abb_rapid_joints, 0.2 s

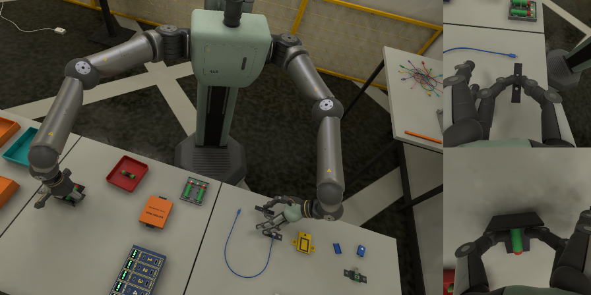R joints 100 51 -127 50 -72 20 -160, 572 -601 10, -1 -6 -100, -34 -94 6, 22, tips 0 -21 129, 23 103 129, 0 19 130, -23 100 131. L joints 94 18 -123 38 -65 73 100, 651 147 75, -25 -68 -70, -94 33 1, 3, tips 0 12 145, 23 -78 145, 0 -9 147, -23 -78 145. Torso joints 670. Base. Camera 975 -137 969, -56 11 -82, 5 99 11
T_ROB_R: MoveAbsJ [100.4,51.4,-127.4,50.1,-71.5,19.9,-159.6], vmax, fine, tool0;
T_ROB_R: g_MoveTo 22.2;
T_ROB_R: Set_thumb [0.0,-20.8,128.9];
T_ROB_R: Set_index [23.0,102.8,128.8];
T_ROB_R: Set_middle [0.0,19.0,130.3];
T_ROB_R: Set_ring [-23.0,100.2,131.3];
T_ROB_L: MoveAbsJ [93.8,18.1,-123.0,37.7,-64.8,72.8,99.6], vmax, fine, tool0;
T_ROB_L: g_MoveTo 3.1;
T_ROB_L: Set_thumb [0.0,11.5,145.2];
T_ROB_L: Set_index [23.0,-77.7,144.7];
T_ROB_L: Set_middle [0.0,-9.3,146.9];
T_ROB_L: Set_ring [-23.0,-77.9,144.9];
Set_torso [669.8];
Set_base [0.0,0.0,0.0];

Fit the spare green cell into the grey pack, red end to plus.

T_ROB_R: MoveAbsJ [99.6,51.1,-127.3,49.4,-71.1,20.2,-159.2], vmax, fine, tool0;
T_ROB_R: g_MoveTo 22.3;
T_ROB_R: Set_thumb [0.0,-20.2,128.8];
T_ROB_R: Set_index [23.0,103.3,128.1];
T_ROB_R: Set_middle [0.0,19.5,131.0];
T_ROB_R: Set_ring [-23.0,103.2,128.4];
T_ROB_L: MoveAbsJ [93.8,18.0,-123.1,37.6,-64.7,72.9,99.7], vmax, fine, tool0;
T_ROB_L: g_MoveTo 0.0;
T_ROB_L: Set_thumb [0.0,3.4,142.1];
T_ROB_L: Set_index [23.0,-77.8,144.6];
T_ROB_L: Set_middle [0.0,2.8,141.8];
T_ROB_L: Set_ring [-23.0,-77.8,145.0];
